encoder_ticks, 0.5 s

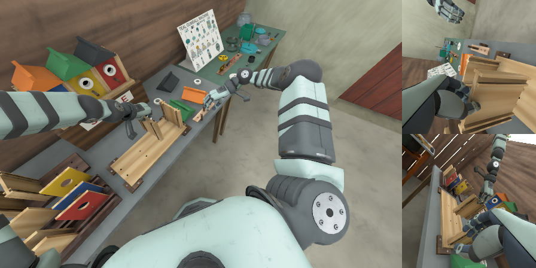R joints 112 33 1 64 -70 -51 -61, 523 -230 957, 1 34 -94, 3 94 34, 24, tips 13 21 104, 18 58 106, 3 58 105, -10 58 102. L joints 134 14 29 106 9 4 -72, 558 78 973, 34 21 -92, -46 89 3, 4, tips 14 -35 104, 19 -52 106, 3 -50 105, -9 -32 49. Torso joints 726. Base. Camera 117 -25 1446, 49 -19 -85, -35 -94 0
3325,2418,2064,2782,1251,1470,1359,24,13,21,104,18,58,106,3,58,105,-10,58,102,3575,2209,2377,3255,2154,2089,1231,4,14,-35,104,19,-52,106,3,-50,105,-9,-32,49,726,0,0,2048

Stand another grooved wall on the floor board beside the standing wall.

3324,2419,2064,2782,1251,1470,1359,24,13,20,105,18,58,105,3,57,105,-10,58,102,3525,2188,2393,3238,2146,2143,1223,0,16,-58,93,18,-41,102,4,-39,99,-9,-32,49,726,0,0,2048
